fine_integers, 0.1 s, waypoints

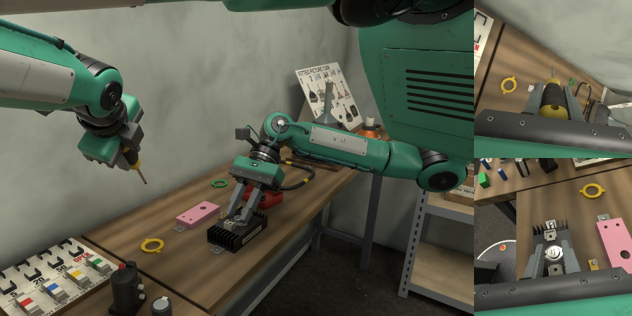R 413 140 49, -25 67 -70, 94 33 -2, 28. L 491 331 196, 59 -37 -72, 39 -66 65, 31. Camera -116 492 414, 78 -51 -35, -55 -83 0
41334,14001,4864,-14035,-19702,-5738,2817,49050,33089,19554,23473,7947,6314,3132

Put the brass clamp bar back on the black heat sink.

41503,13846,6303,-14021,-19709,-5766,2217,49030,33145,19527,23605,8019,6219,0
